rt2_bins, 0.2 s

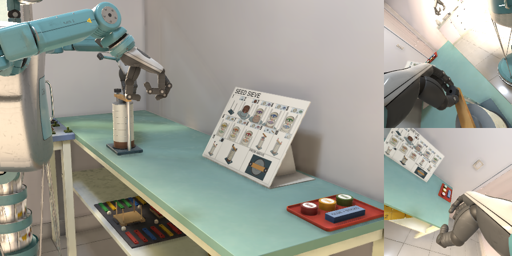R 410 -401 1099, 0 0 -100, 100 0 0, 21, tips 16 21 106, 17 72 107, 6 44 74. L 439 362 1021, 1 0 -100, -36 93 -1, 23, tips 19 -28 124, 25 -67 125, 6 -66 125. Base. Camera 251 -1492 1273, 24 95 -21, 97 -24 0

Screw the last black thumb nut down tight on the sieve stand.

0 128 128 128 128 128 128 197 128 128 128 128 128 128 128 128 128 128 128 128 128 128 120 235 127 128 128 128 129 128 128 128 128 128 128 128
